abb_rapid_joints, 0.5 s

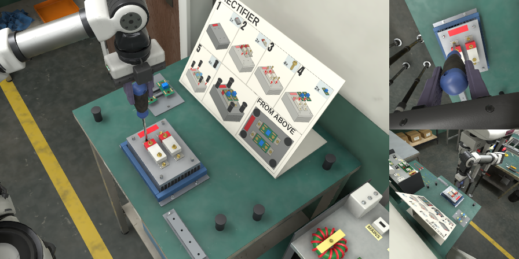R joints -103 112 70 104 63 103 -105, 544 309 236, -1 0 -100, 99 12 -1, 33. Torso joints 598. Base. Camera 429 -288 906, 23 55 -80, 93 -38 0
MoveAbsJ [-103.0,112.0,69.7,104.4,63.0,103.4,-105.3], vmax, fine, tool0;
g_MoveTo 32.9;
Set_torso [597.9];
Set_base [0.0,0.0,0.0];

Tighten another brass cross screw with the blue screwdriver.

MoveAbsJ [-101.1,108.4,67.3,104.2,65.5,106.7,-64.3], vmax, fine, tool0;
g_MoveTo 24.0;
Set_torso [597.0];
Set_base [-0.1,-0.1,0.0];
